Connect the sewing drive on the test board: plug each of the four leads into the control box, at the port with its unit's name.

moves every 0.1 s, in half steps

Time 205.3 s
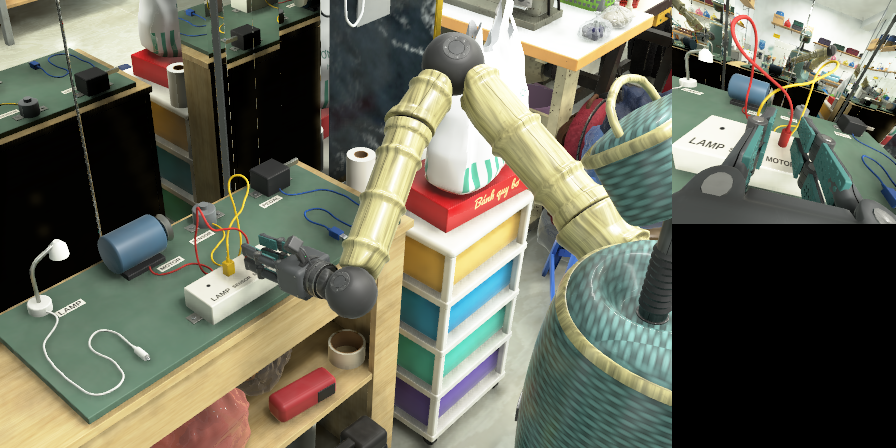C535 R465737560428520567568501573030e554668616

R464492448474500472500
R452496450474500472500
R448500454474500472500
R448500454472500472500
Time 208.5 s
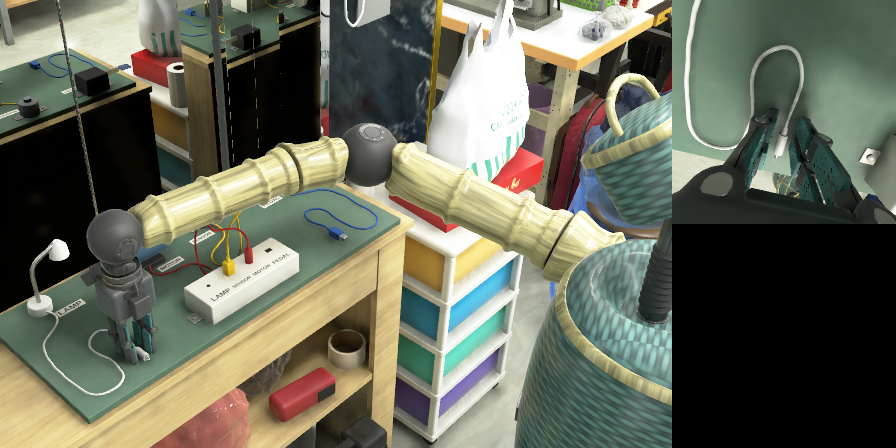C535 R413756520500600500569500572026e514700586

R500504500
R500504500500500500474
hold
hold
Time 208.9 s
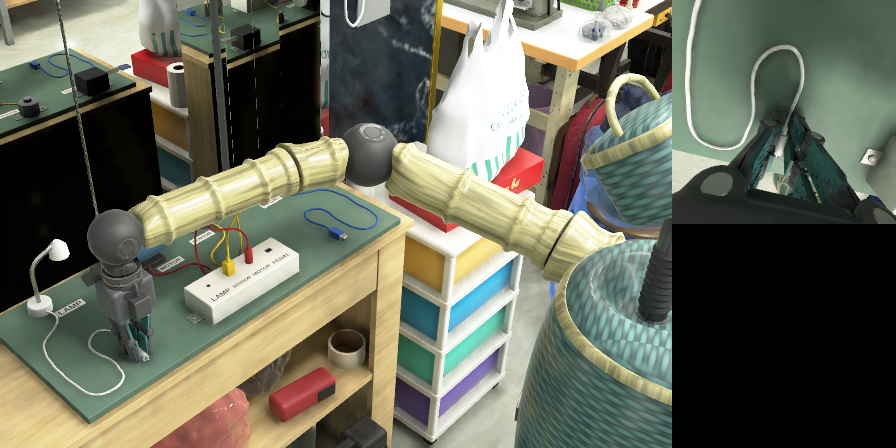C535 R413756520500600500569501572012e514700586

hold
hold
hold
R504488504506500504500
R508470506512500510500
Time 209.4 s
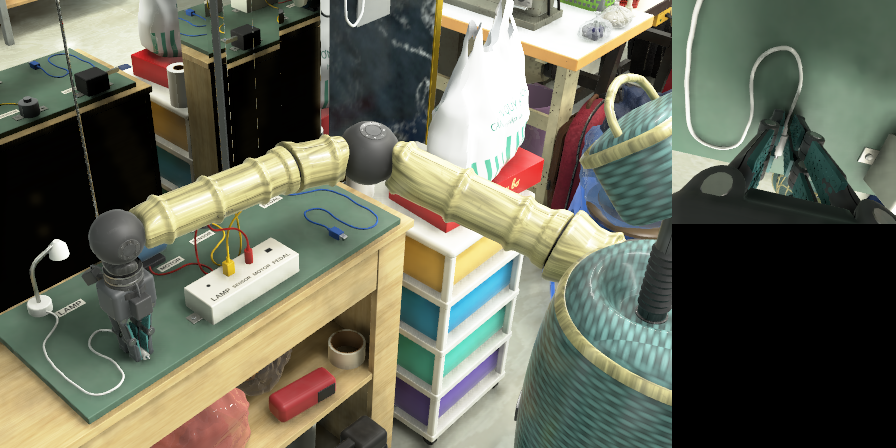C535 R414755521497600503569500572011e515699586

R510454506518500520500
R510454508524500526500
R512456510526500526500
R516456512526500526500
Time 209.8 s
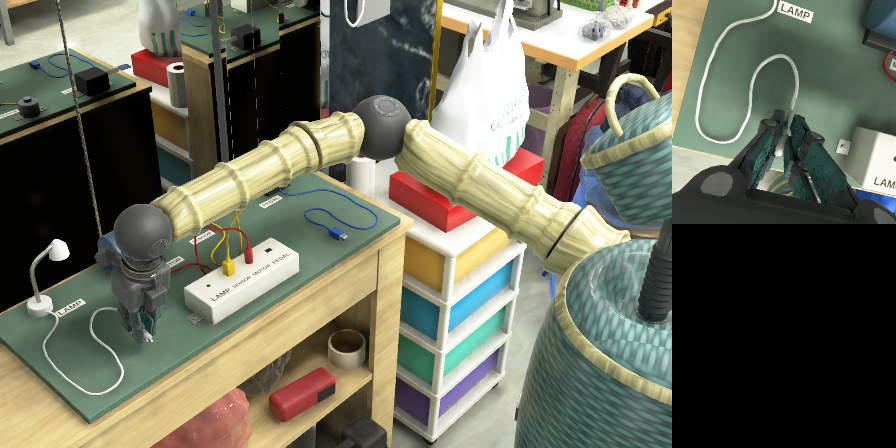C535 R416745523479596520569500572011e519688589

R522458518528500528500
R526462522528500528500e532452516
R526470524526498528500e530462518
R528478528528500526500
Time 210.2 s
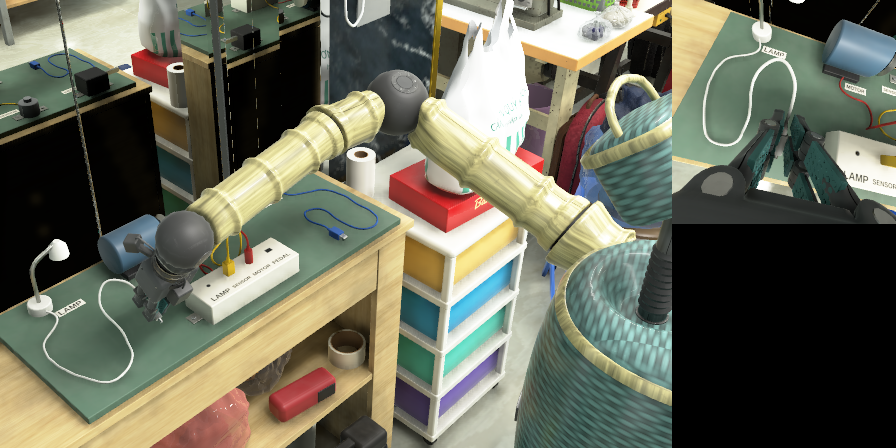C535 R422738528459583538569501573011e527677593

R532482528528500526500
R536488528526500528500
R534492532526500528500
R534496532526500526500
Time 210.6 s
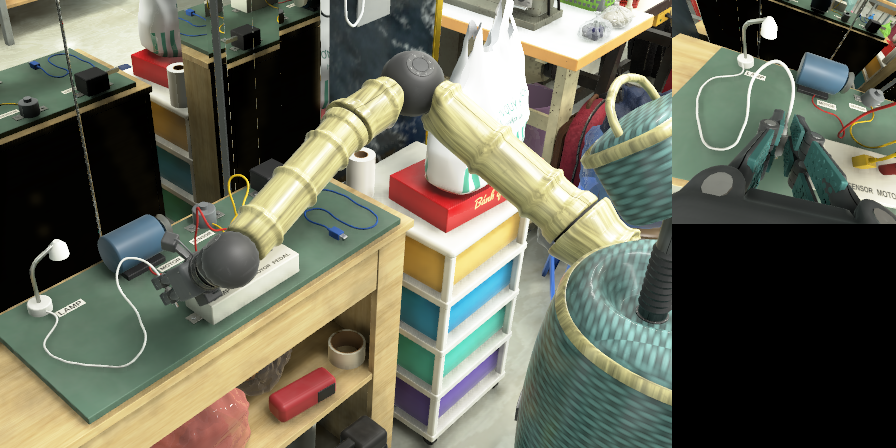C535 R429736535443563553568501573011e533669596

R534498530528500526500
R534496530528502528500
R536498532528502528500
R534498532526500528500
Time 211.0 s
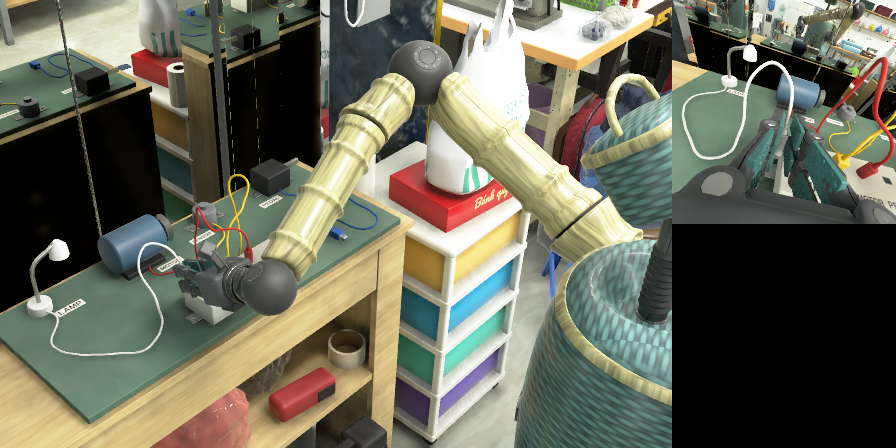C535 R437735542432538563568500573011e537665596

R534500532526500528500
R532502532528500528500
R524506526528500528500
R516508520526502526500
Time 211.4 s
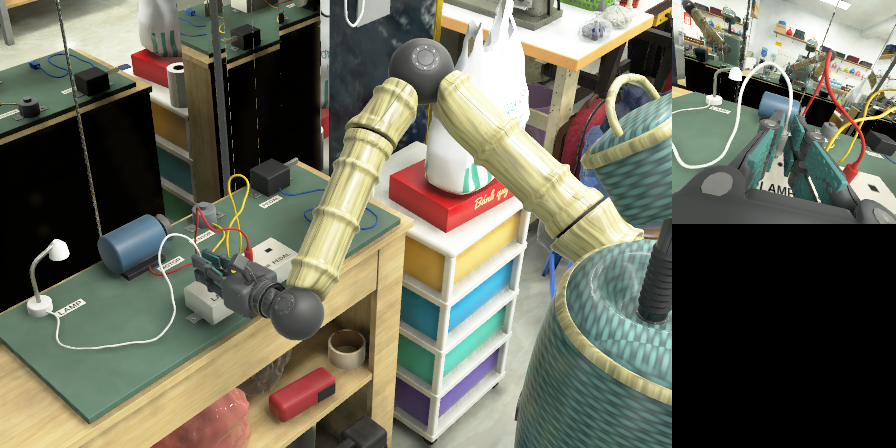C535 R443736548427509567568501574011e537663596

R508510512518502518500
R502510506510500508500
hold
hold
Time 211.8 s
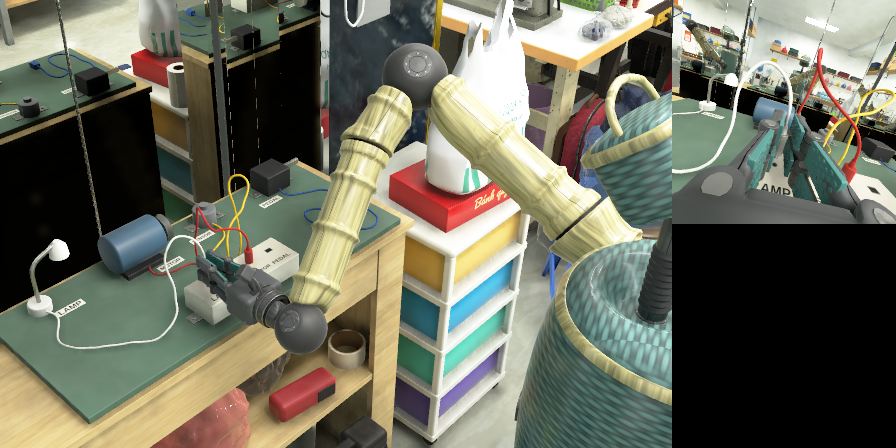C535 R444738550427500568568500573011e534665593

R500500500
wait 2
R502504502
R502510502
R500510502500500502500
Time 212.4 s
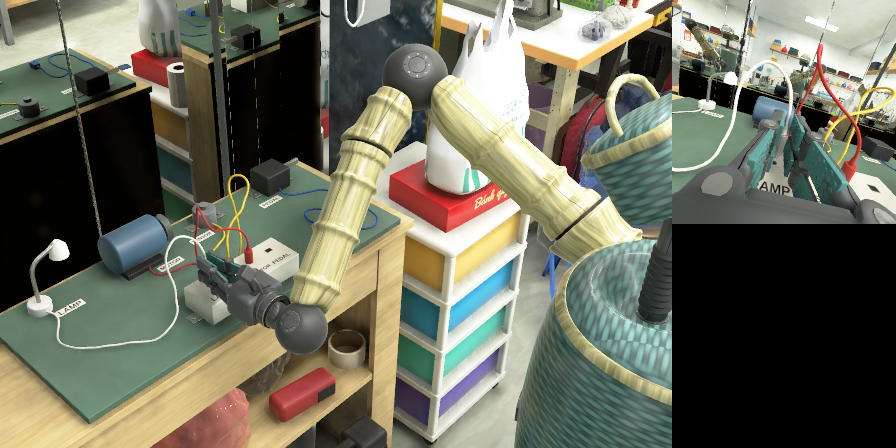C535 R444739550427501568568500573011e534665594

R500508500
R500508498
R502508498
R500508500
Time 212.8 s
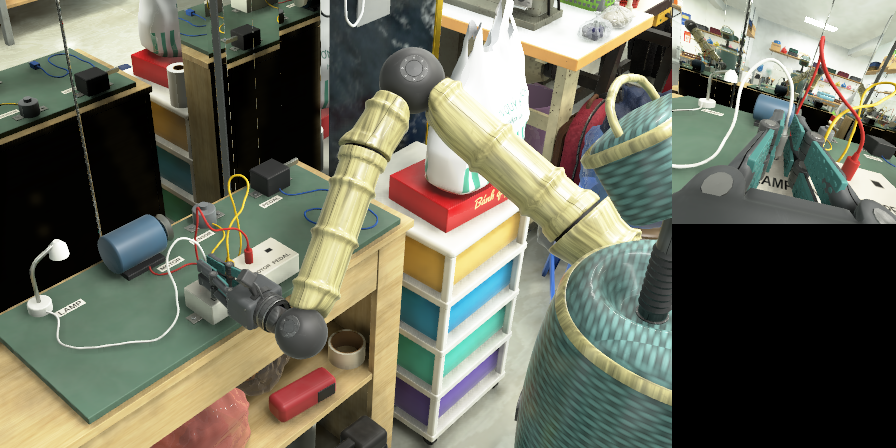C535 R444741550427500568568500573011e533667593

R500508498
R500508498
R500510500498500498500
R500510500
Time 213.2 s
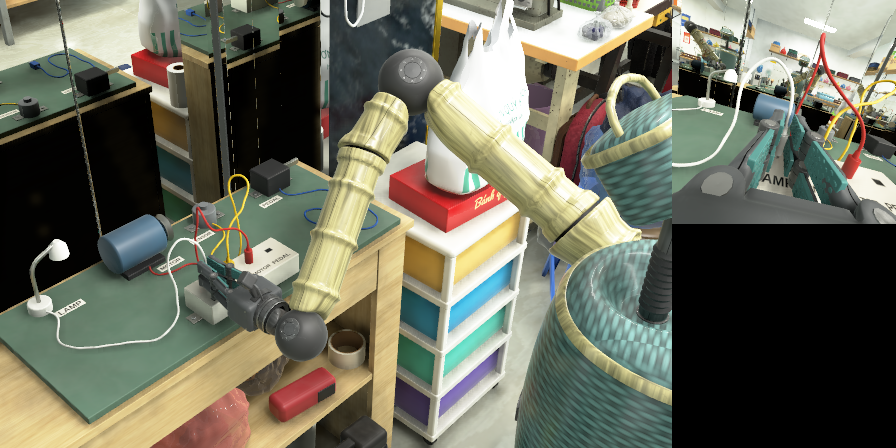C535 R444741550427499568568500573011e532667593

hold
hold
R500512498
R500516498
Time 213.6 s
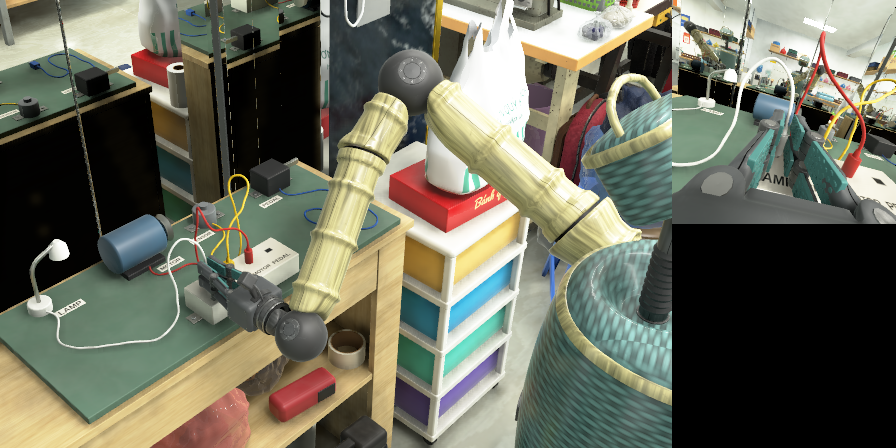C535 R444742550427499568568501573011e532668593

R500520498
R500522498
R500524500
R500520500
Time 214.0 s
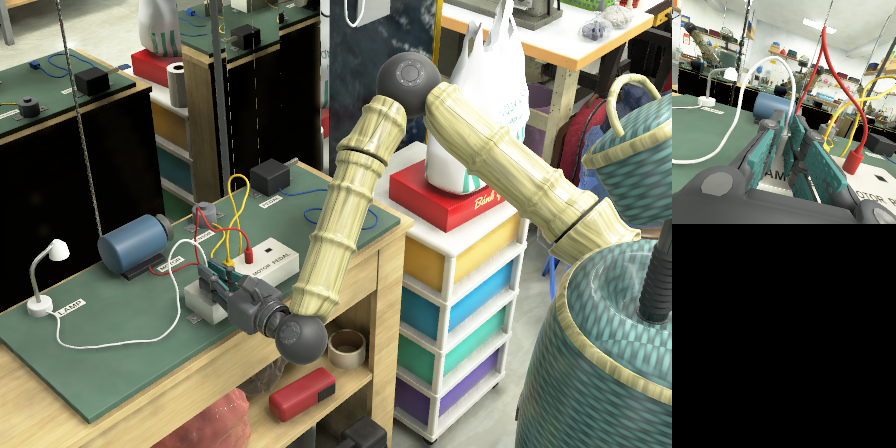C535 R444743550427499568568501573011e531669593

hold
hold
R500510498
R500504498
R500500498
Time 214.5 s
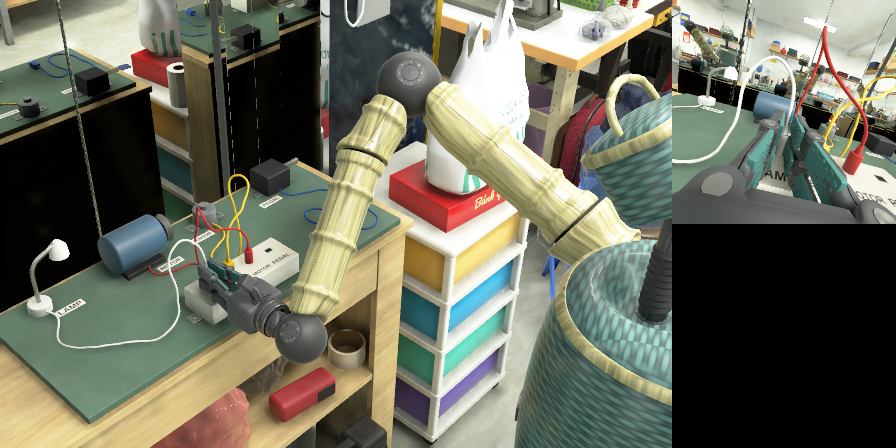C535 R444743550427500568568501573011e532669593

R500498498
hold
hold
R502498498500500500516
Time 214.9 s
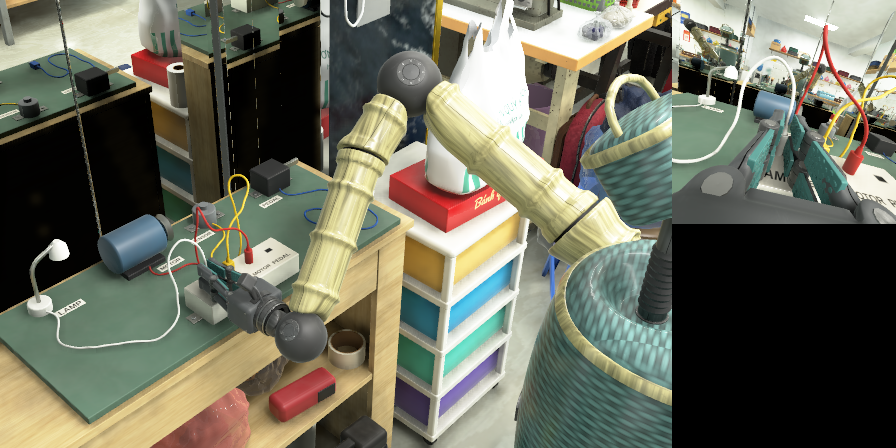C535 R444743550427500568568500573011e532668594

hold
hold
hold
hold
hold
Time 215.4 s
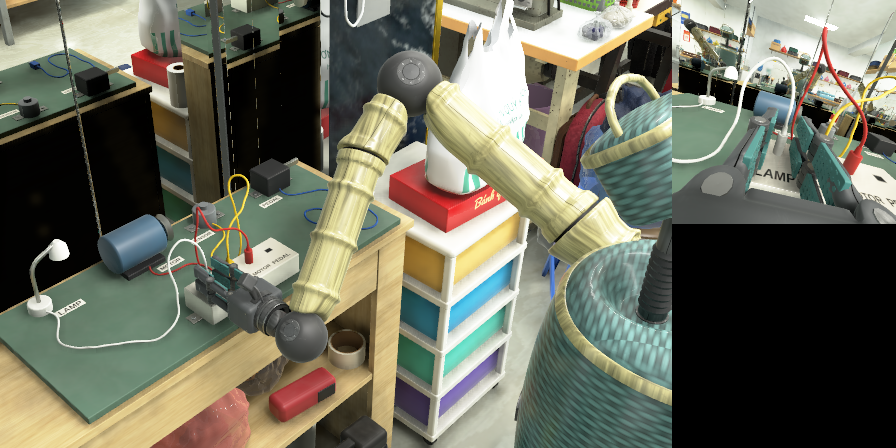C535 R444743550427500568568500573027e532668594

R516486484494500492500
R536474472486500486500
R554468482480500480500
R562474504476500474500
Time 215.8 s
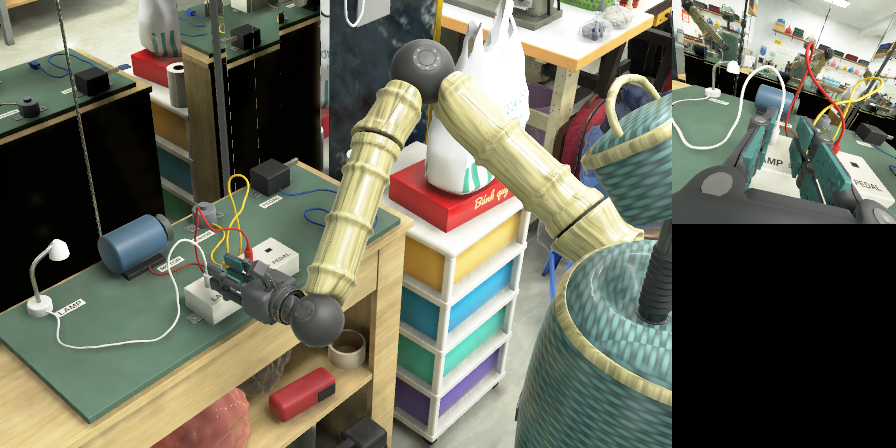C535 R453737547428517567568500573028e538665598

R560486532474500472500
R556494552472502472500
R552500562472502472500
R552500562474500472503
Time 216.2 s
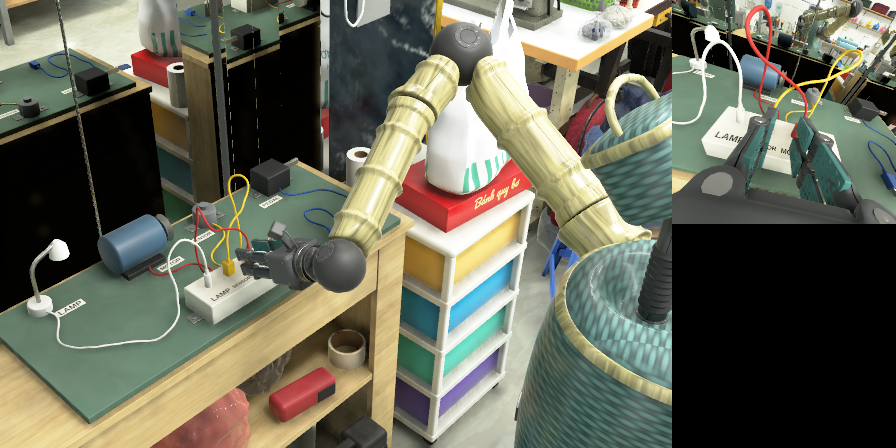C535 R465736558435544561568500573028e557663615

R552500560474500472500
R550500560472500472504
R550500560472500472500
R552500560474500472500
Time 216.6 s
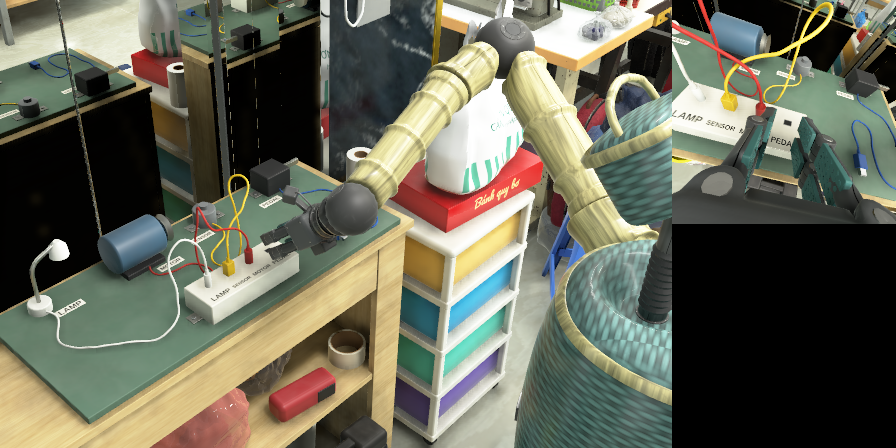C535 R476736571446568549568501573032e579667630

R552500560474500472500
R550502560474500472504
R548508562474502472500
R542514562474502472500
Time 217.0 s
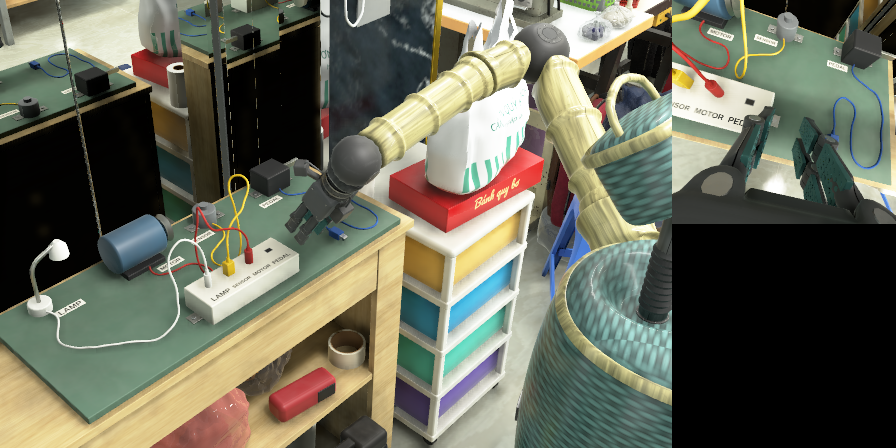C535 R487737585462586534568501573036e599674640

R536522564474500472500
R532528566474500472500
R530532566474500472500
R528532562476500472503e522540516
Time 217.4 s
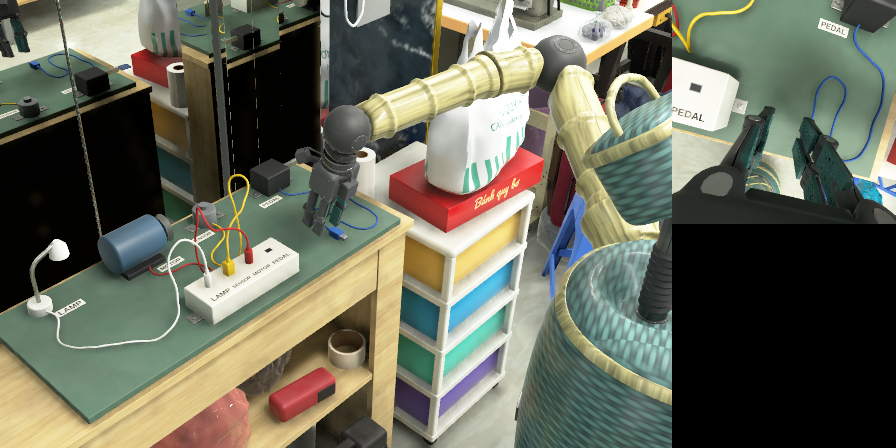C535 R494744599482597515568501573036e610682645

R526530554476500472500
R522524544476500472500
R516516532482500480500
R508510518492500490500
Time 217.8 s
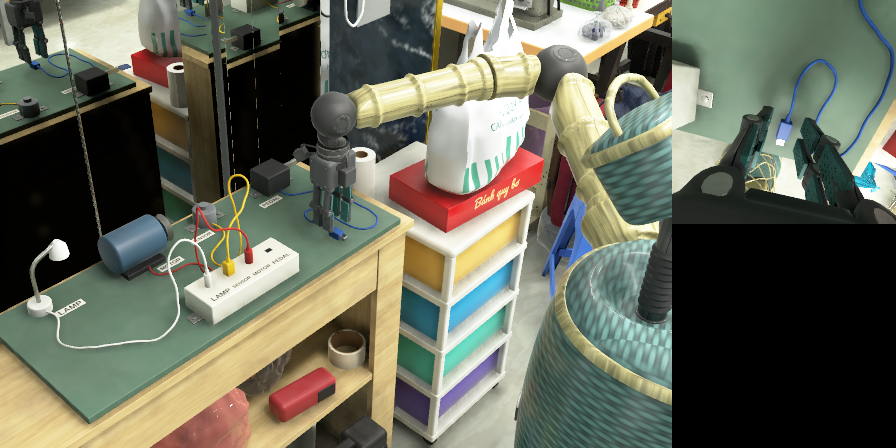C535 R498748608499600500568501573039e612688647

R504504508
R500500502500502498500
hold
R500500498
hold
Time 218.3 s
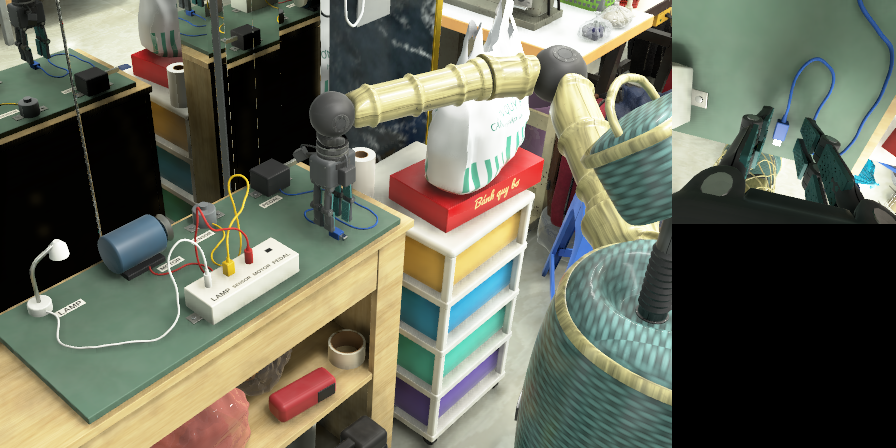C535 R498749609500600500569500573039e612688647

hold
R496516500500498500496
R494532502500498500492
R494534502
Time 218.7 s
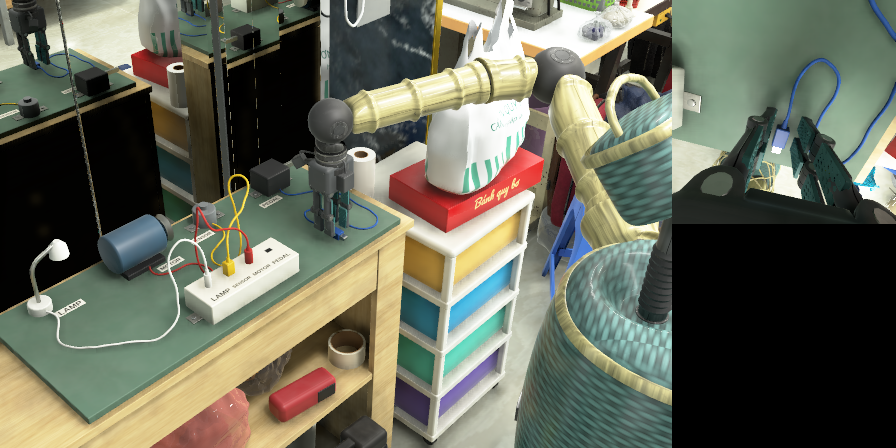C535 R497753609500600500568500573031e611689648

R496524502
R498516500
R500510498
R500504498
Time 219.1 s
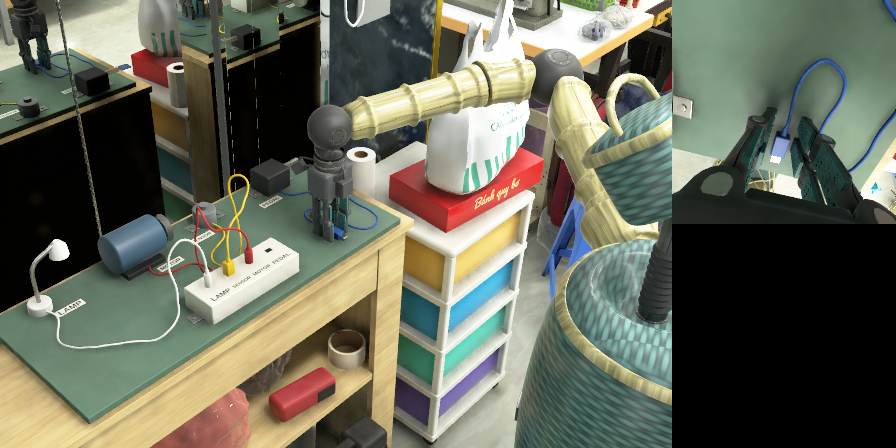C535 R497756610500600500568500573031e611690648

hold
hold
R500504500500500498470
hold
hold
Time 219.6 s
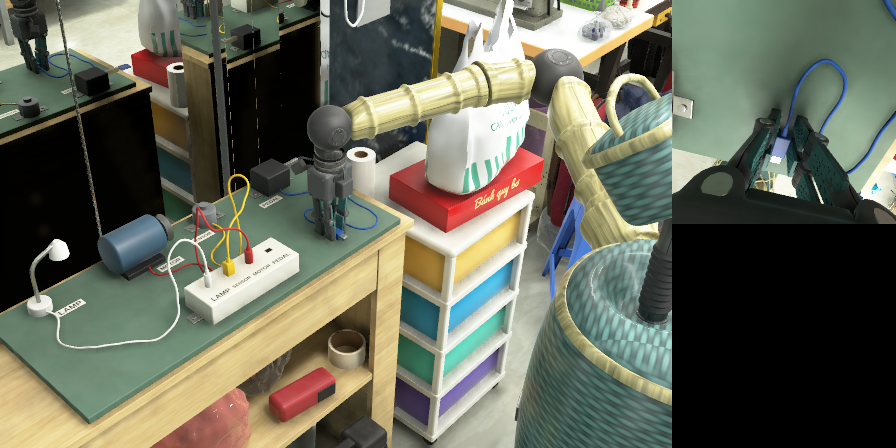C535 R497756610500600500568500573018e611690648

R502504500500500500500
hold
hold
R498486496506500504500
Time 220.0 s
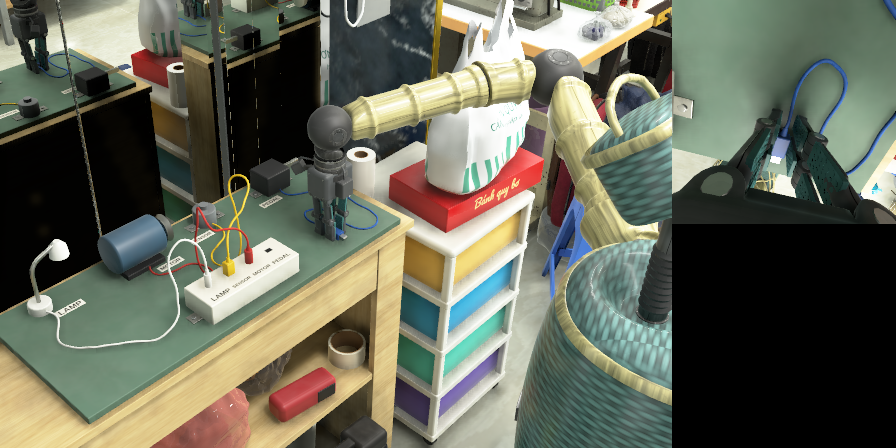C535 R497756610500600500568501573017e611690648

R496470492512500510500
R494456490518500520500
R494452488524500526500
R490452486526500528500e520488498
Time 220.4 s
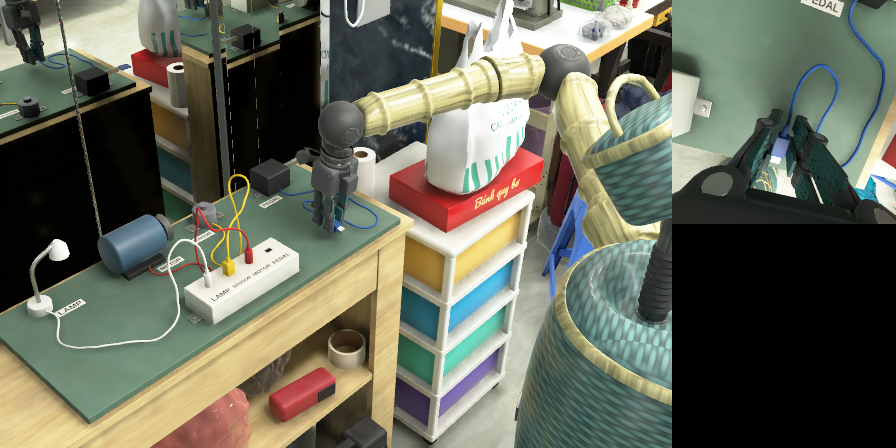C535 R496748608486598513568500573017e615687647

R486454482526500528500e514488498
R482460478526500528500e506484496
R480464474526500528500e494480492
R476470468528500528500e484480492
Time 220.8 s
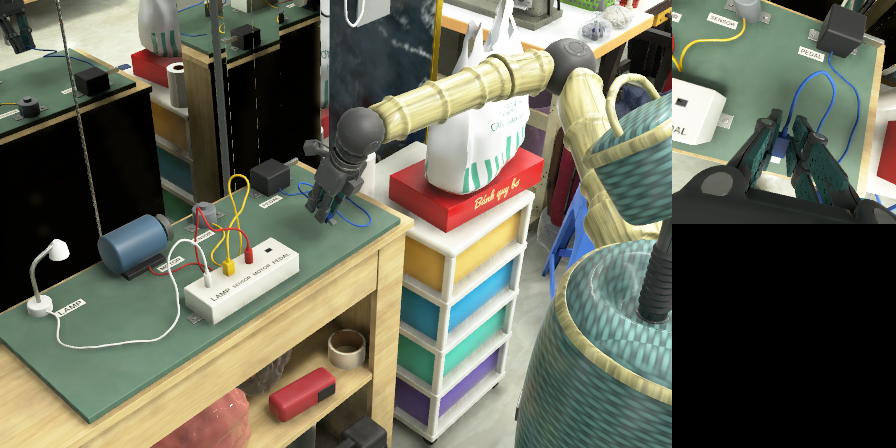C535 R492739603466589531568500573017e615683646

R472474466528500528500
R470482464526500528500
R470488464526500528500
R470492462528500528500
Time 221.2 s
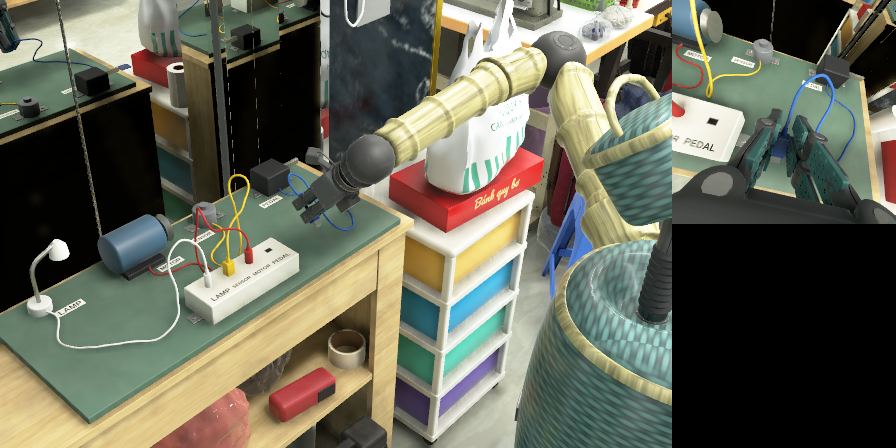C535 R486735596449572548568500573017e608679644

R468496462528500530500
R468498462526500530500
R468498462526500528500
R468498462528500528500
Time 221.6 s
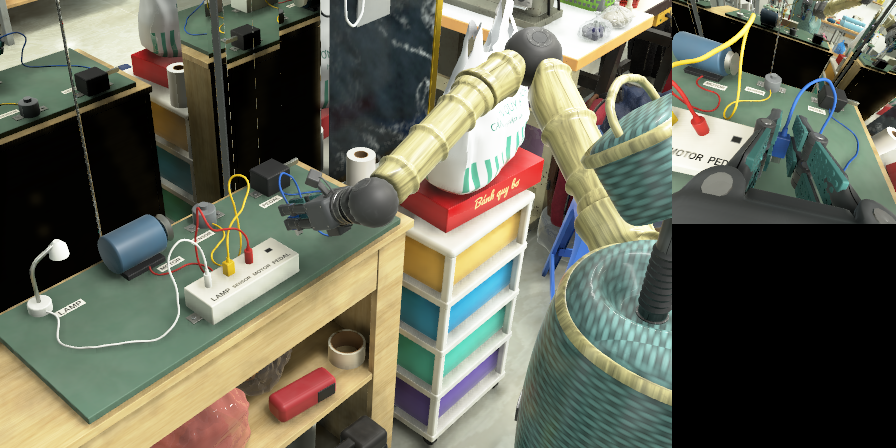C535 R479734588436548560569501573017e594675639

R468498462528500528500
R468500464528500528500e414504470
R468504466528500528500
R472508472528500528500
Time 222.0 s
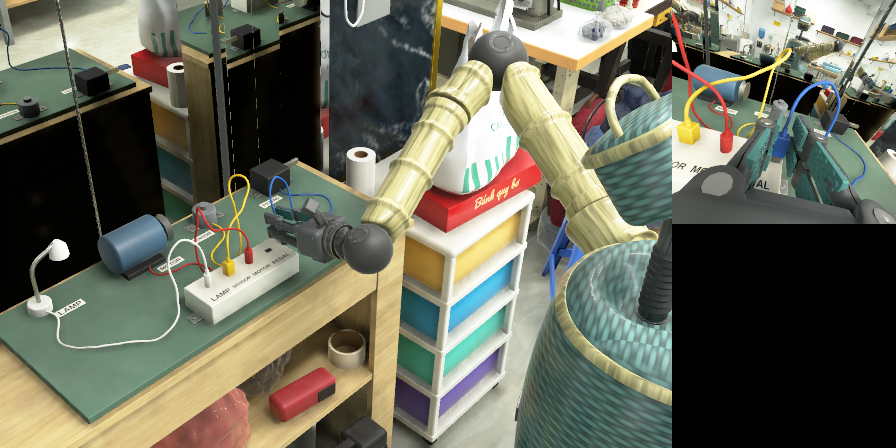C535 R472735580428520567568500573017e576675632

R478508480526500528500
R486508490516500518500
R494510496508500508500
R498506500
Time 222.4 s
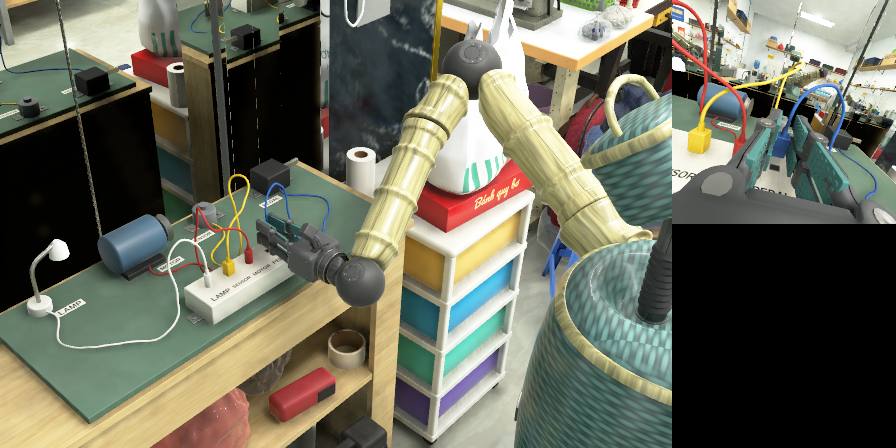C535 R469737577427501568568501573017e565677628

hold
R500500500500500500500
hold
hold
R502504500
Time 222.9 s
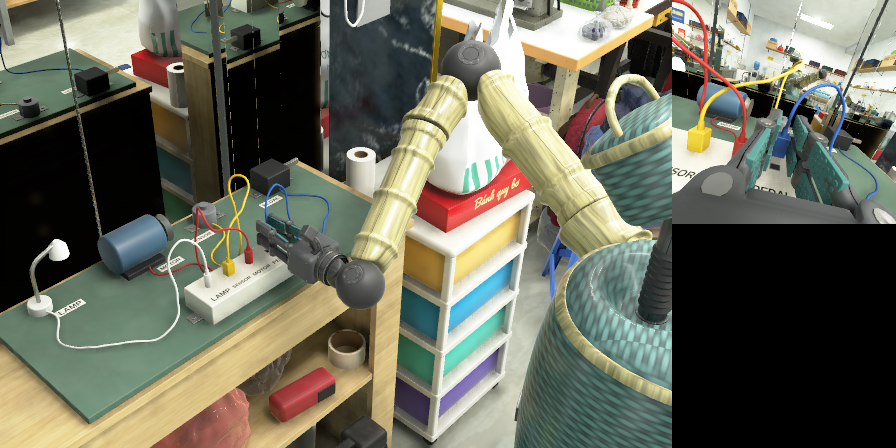C535 R469737577427501568568501573017e564678628

R502508502
R502508502
R500506502
R500506500
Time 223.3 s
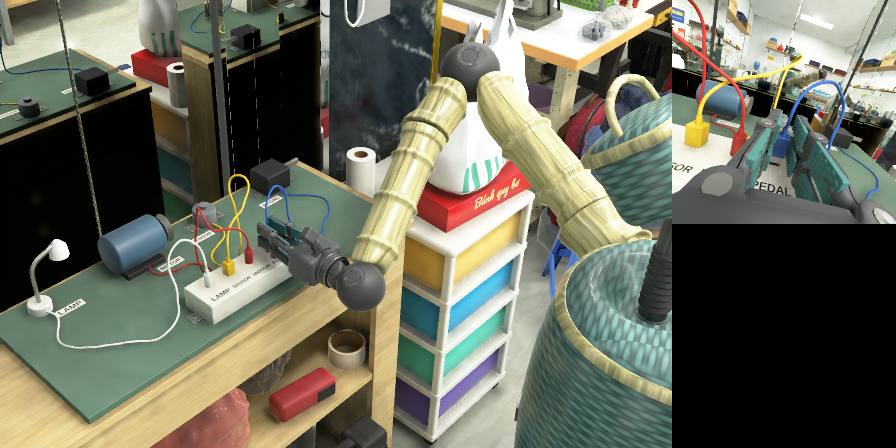C535 R469739578427501568568501573017e564679628

R500508500
R500508498
R500508500
R500510500
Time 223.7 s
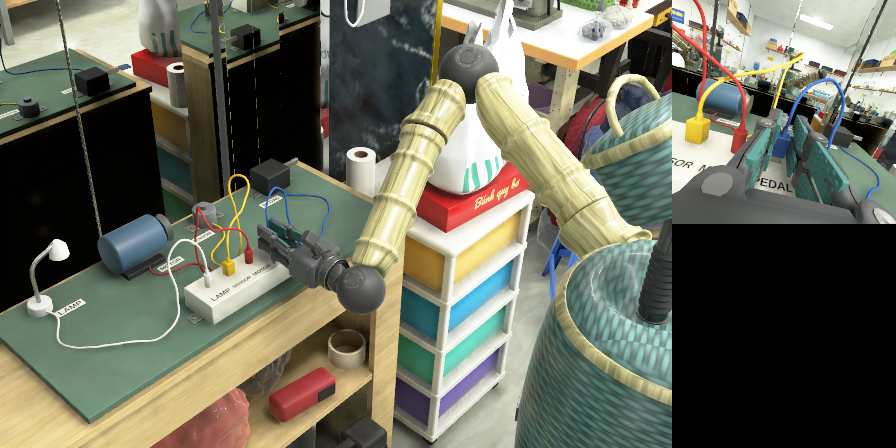C535 R469740578427500568568501573017e564679628

R500510500
R500510500
hold
hold
R500508500
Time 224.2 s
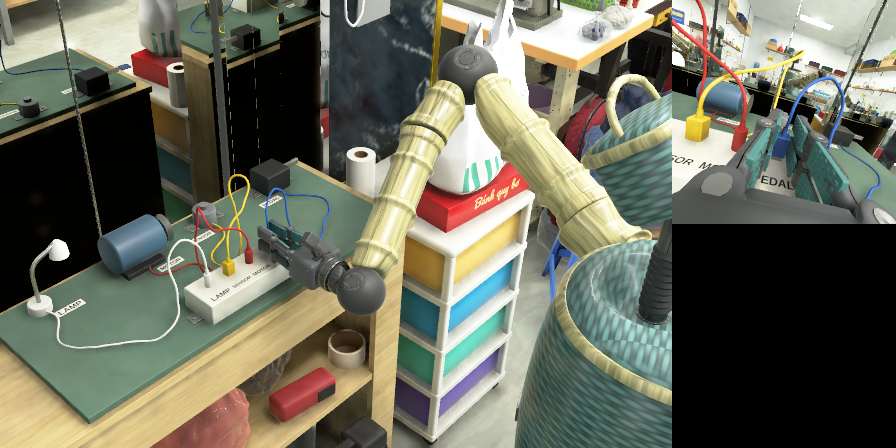C535 R469741578427500568568501573017e563680628

R500512500
R500516500
R498518500
R498522500
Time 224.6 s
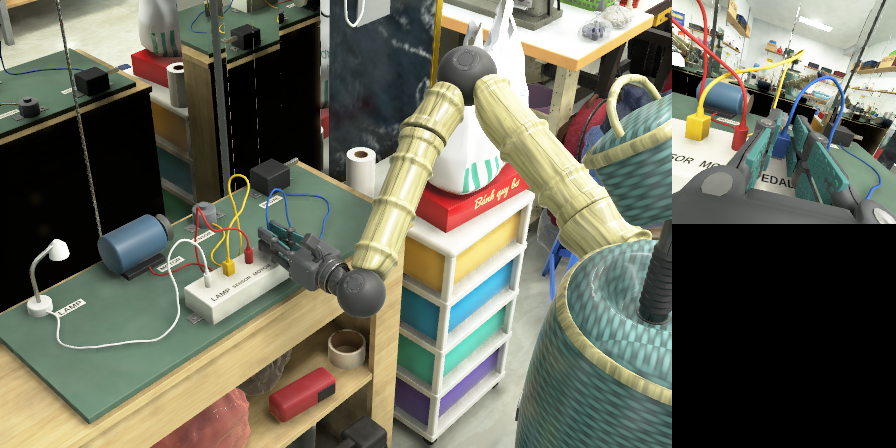C535 R469741578427499568568501573017e562680628

R498524500
R498526500
R500520500
hold
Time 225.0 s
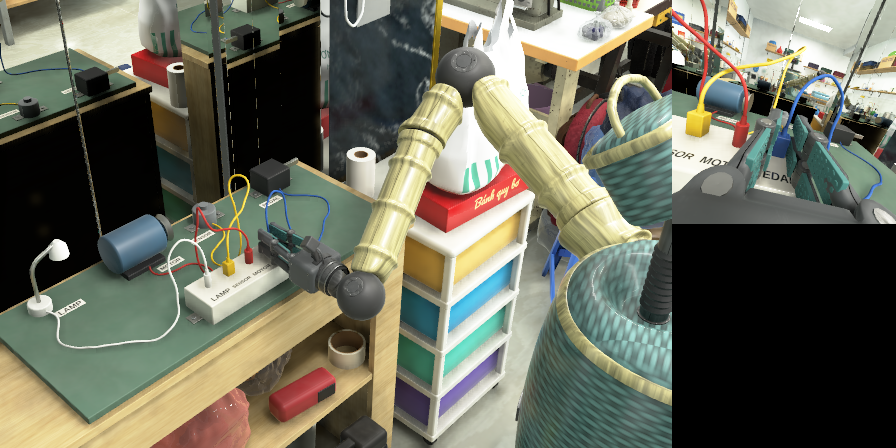C535 R469742578427498568568501573017e562681628

hold
R498512500
R498504500
R500500500
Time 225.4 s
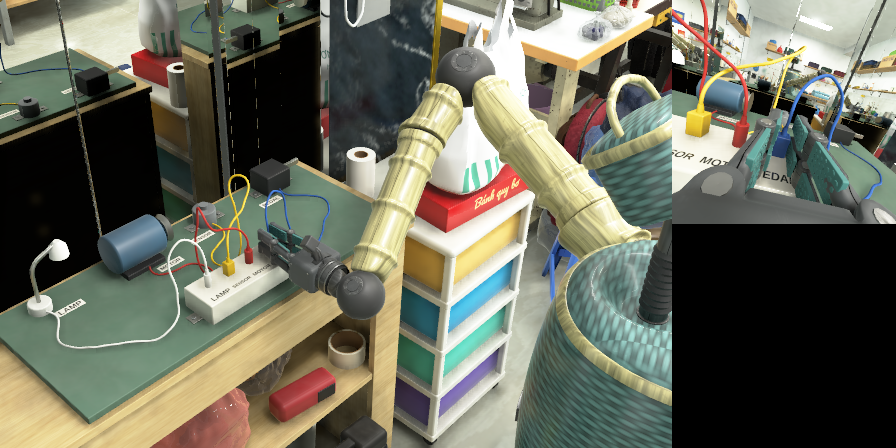C535 R469742578427500568568501573017e562681628

R500498500
hold
hold
R500498498500500500515
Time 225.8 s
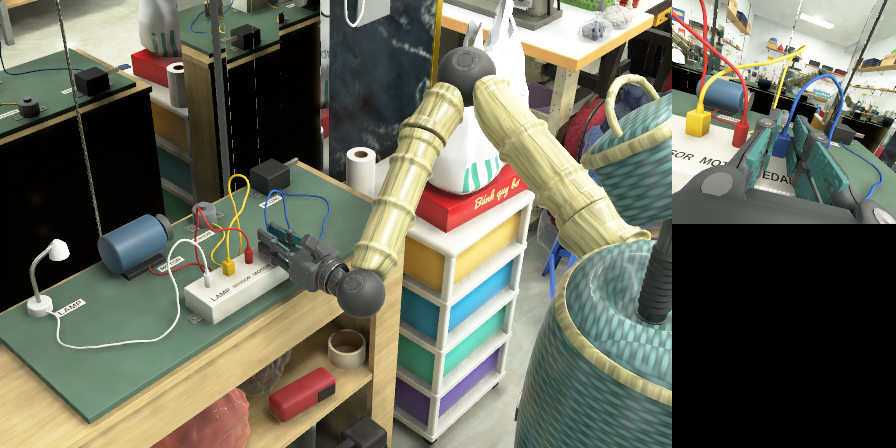C535 R469742578427501568568501573017e563681628

hold
hold
R500500500
R506498494500500498500
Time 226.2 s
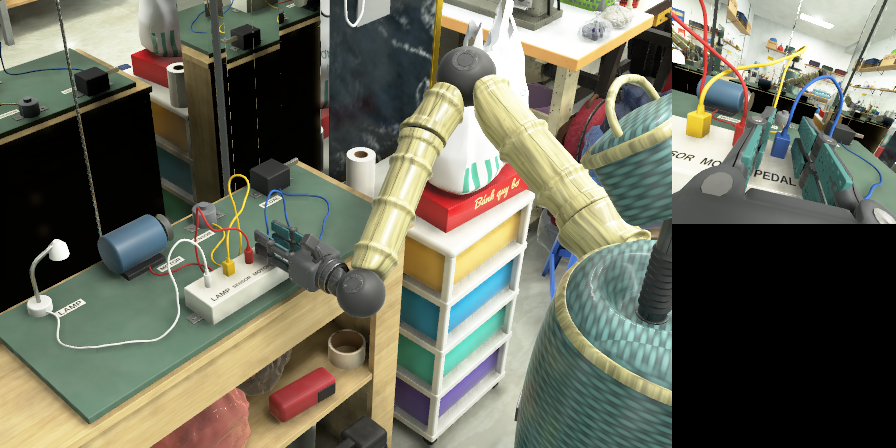C535 R469742578427500568568501573032e563681628

R516492484496500494500
R528486472490500488500
R536480464482500480500
R538474462476500476506
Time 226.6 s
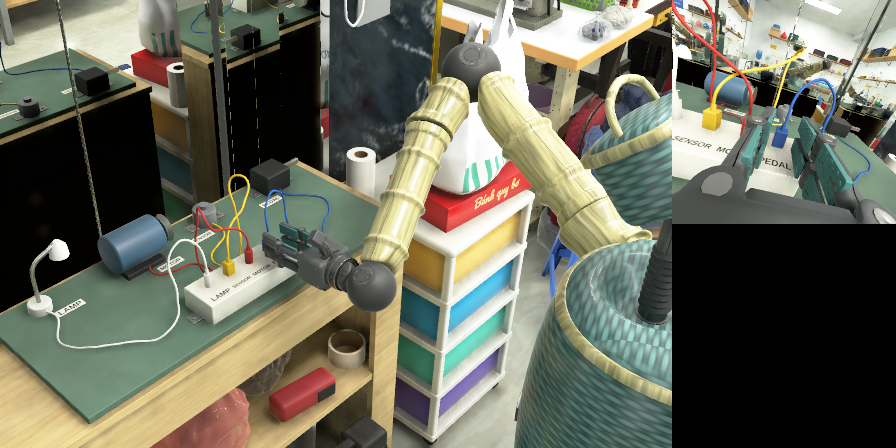C535 R475739572427512568568500573032e566678629

R538466464474500474500
R534460468474500472518
R526452474474502474500
R524448476474502474512
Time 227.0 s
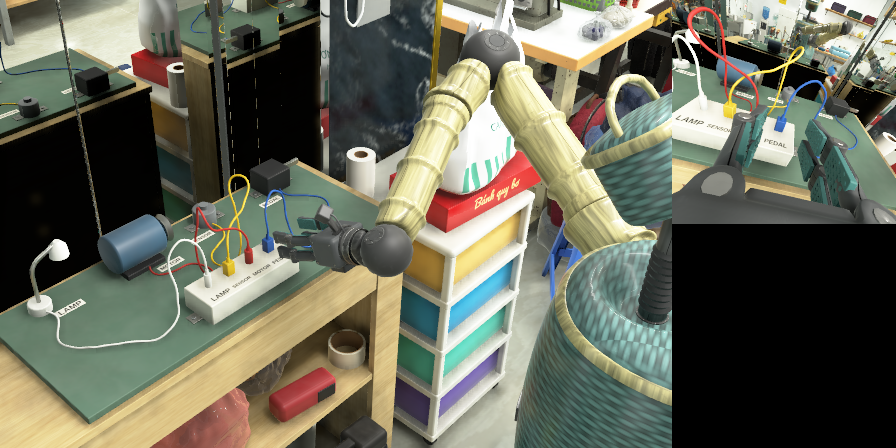C535 R482731565433539563568500573051e574672631

R522446476476500474500
R520448480476500474512
R518458482474500472500
R512470488480500478500
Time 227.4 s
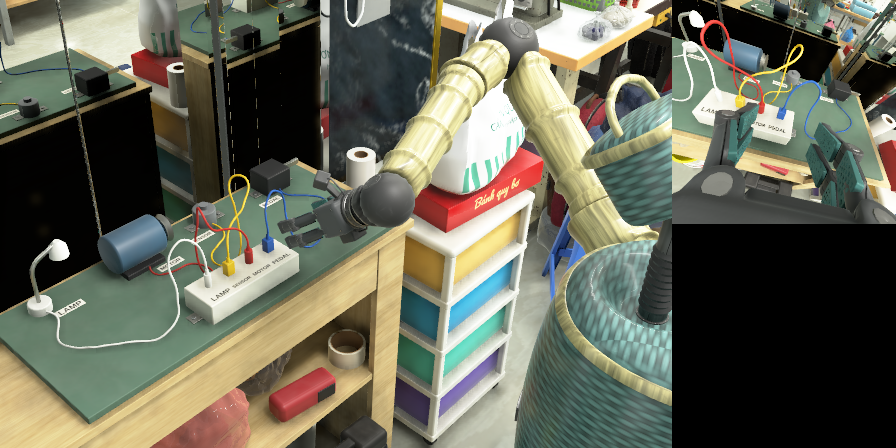C535 R487720561443562554568500573073e582667631

R504486494490500490500
hold
hold
R500498500
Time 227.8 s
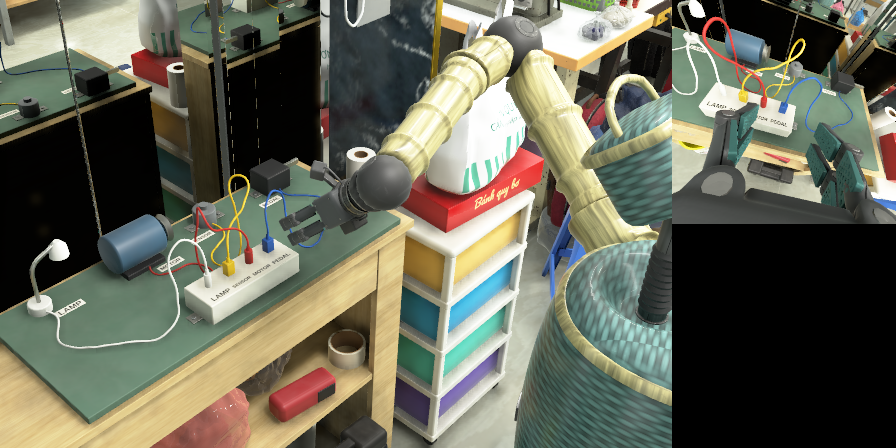C535 R488719560446567551568500573073e584667632

hold
hold
hold
hold
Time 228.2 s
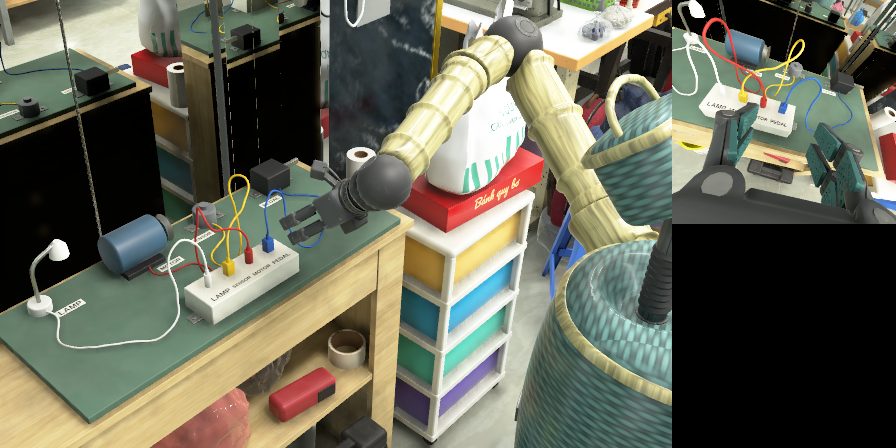C535 R488718560446567551568500573073e584667632

hold
hold
hold
hold
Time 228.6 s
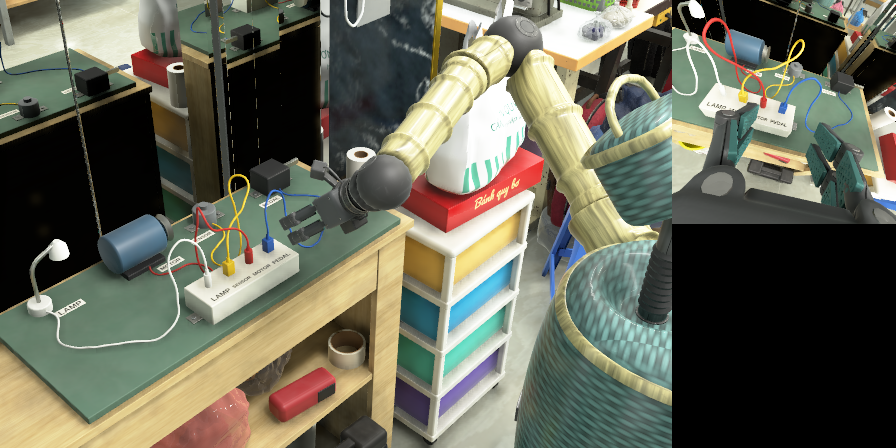C535 R488718560446567551568500573073e584667631

done
